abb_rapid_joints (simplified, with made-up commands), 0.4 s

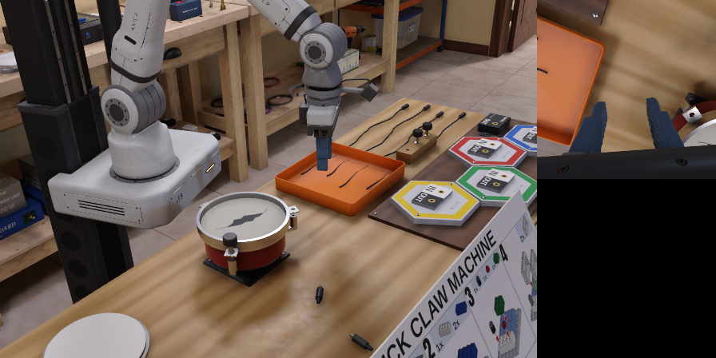R joints 5 16 113 0 51 -15, 517 -40 154, 0 1 -100, 16 -99 -1, 41. Torso joints 419. Base. Camera 823 -1017 673, -35 80 -48, 93 37 -5
MoveAbsJ [5.2,16.4,112.9,0.5,50.7,-14.5], v10, fine, tool0;
g_MoveTo 40.6;
Set_torso [419.3];
Set_base [0.0,0.0,0.0];

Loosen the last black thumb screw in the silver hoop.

MoveAbsJ [18.4,15.1,114.7,-0.1,50.3,-9.1], v300, fine, tool0;
